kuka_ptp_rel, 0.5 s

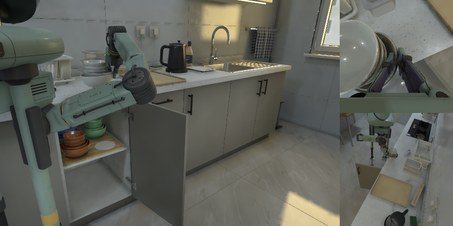R joints 68 107 -58 110 -63 74 17, 705 55 935, 41 47 -78, 62 -77 -15, 9. Torso joints 434. Base. Camera -258 -692 1150, 86 38 -34, 41 -91 2

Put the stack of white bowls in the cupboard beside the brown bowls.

PTP_REL {A1 14.11, A2 -6.82, A3 4.91, A4 7.17, A5 2.33, A6 4.49, A7 -3.97}
GRIP(0.0)
